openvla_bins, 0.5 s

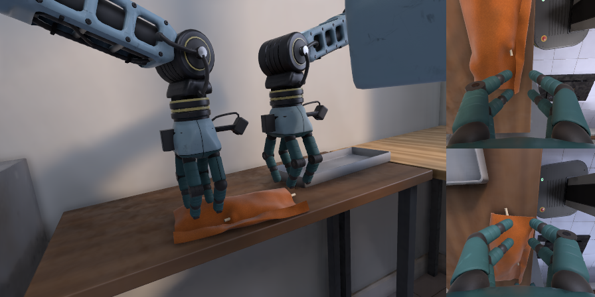R 130 53 484, 11 98 18, 41 12 -90, 25, tips 19 -19 131, 19 22 131, -19 21 131, -19 -20 131. L -33 86 405, 11 98 18, 37 13 -92, 25, tips 18 20 132, 19 -21 131, -19 -20 131, -19 20 131. Base. Camera 216, -11 -98 -18

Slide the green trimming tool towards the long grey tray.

134 126 137 126 124 127 51 128 127 128 128 127 129 128 128 129 128 129 129 129 143 127 120 145 127 57 128 128 128 128 128 128 128 128 128 128 128 128 128 128 128
